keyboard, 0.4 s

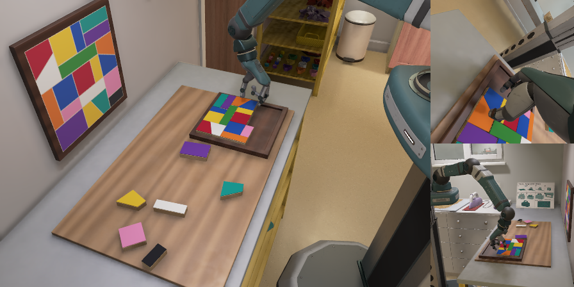R 124 681 998, -27 96 -5, 84 21 -50, 30, tips 15 16 125, 16 78 126, 6 43 74. Base. Camera 746, 0 66 75, 100 0 0

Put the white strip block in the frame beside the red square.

> a23 r13 s39 q20 j10 z3
